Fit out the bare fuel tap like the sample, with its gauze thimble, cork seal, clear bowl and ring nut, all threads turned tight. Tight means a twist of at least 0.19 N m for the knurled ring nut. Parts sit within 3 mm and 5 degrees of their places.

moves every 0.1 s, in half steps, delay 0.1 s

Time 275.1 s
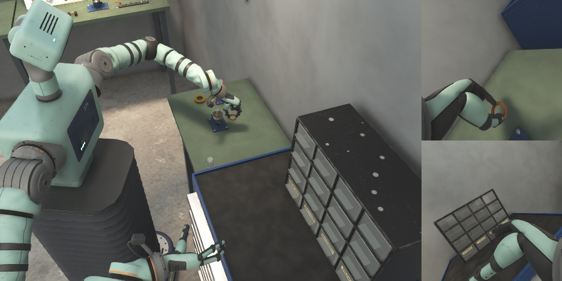C546 R488693356546520586588497453081t513490603i518589604m503590605e377700314 L511744529501600500400501492011t513478604i513445605m506463554e427685568

L434454535
L448478528500504503500
L465504518500504503500
L483518509499504502500
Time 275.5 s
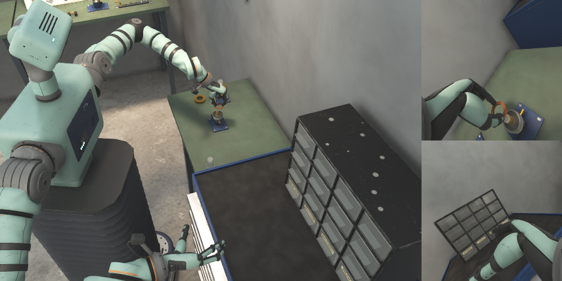C546 R488693356546520586588497453081t513490603i518589604m503590605e377700314 L500739535500600500400500495012t513478604i513445605m506462553e418673574

L493520505
L497514500
hold
L497498500
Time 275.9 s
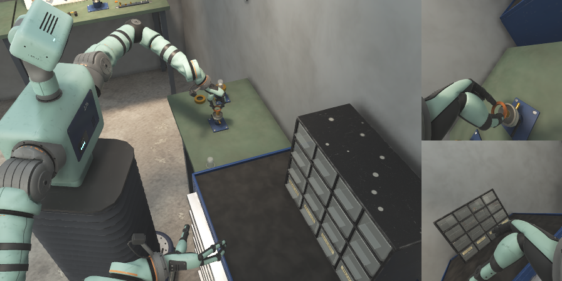C546 R488693356546520586588497453081t513490603i518589604m503590605e377700314 L499743535500600500400500496012t513478604i513445605m506462553e417674574

hold
hold
L499500502498500499500
L500506503494500498500
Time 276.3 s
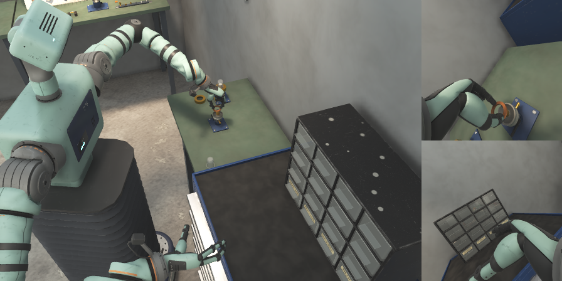C546 R488693356546520586588497453081t513490603i518589604m503590605e377700314 L499743535500600499400500496012t513478604i513445605m506462553e417674574

L502516501493500499500
L502524501494500501500
L499522502
L497518500498500499500
